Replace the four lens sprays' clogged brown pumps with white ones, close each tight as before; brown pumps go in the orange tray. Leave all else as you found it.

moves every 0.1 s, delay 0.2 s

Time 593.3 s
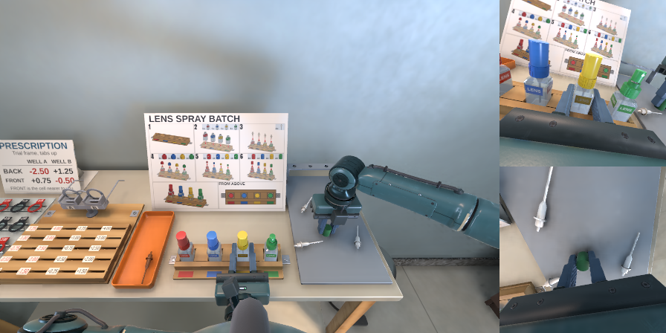C540 R556637339501600500600499502022e608570285 L500629322498508600600500502031e427608267 E500540

R500471500e506486502
R500459499e507480503
R495449498
R489446495
R478454490
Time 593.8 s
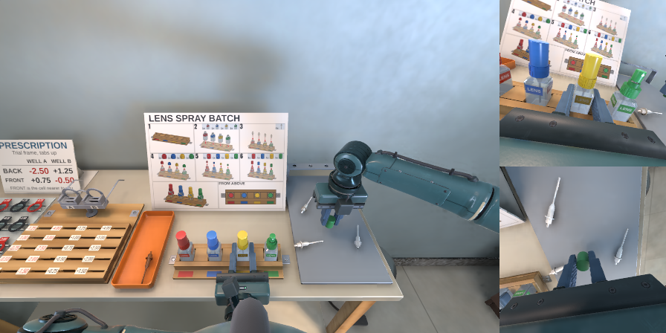C540 R556622339500600501600500502022e611562286 L500629322498508600600500502031e427608267 E500540

R466466484
R454482479
R447493476
R446498476e468502520
R448501476
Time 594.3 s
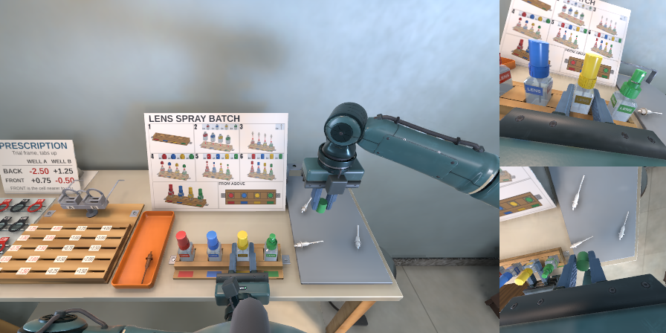C540 R535603329501600500600499501022e602559294 L500629322498508600600500502031e427608267 E500540

R458507481
R471513487
R485515493
R495514497
R500509500
